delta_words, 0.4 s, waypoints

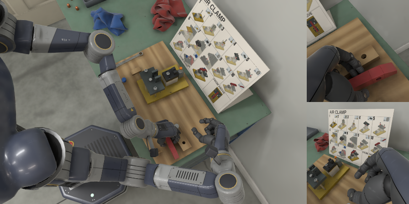R 134 791 229, -56 64 52, 68 0 73, 11, tips 16 29 124, 15 66 125, 6 44 74, -10 40 66, -21 39 60. L 45 1014 227, 10 97 -21, -90 0 -43, 30, tips 15 -24 125, 24 -69 126, 7 -69 125, -10 -40 67, -21 -39 60. Base. Camera 1049, -2 93 37, 100 2 0

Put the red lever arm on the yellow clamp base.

R right 0 tipaway 0 close 1t500500500i499500500m500500500r500500500l500500499 L down 1 tipaway 0 close 16t500491500i500509500m500509500r499500500l500500500 B500500500
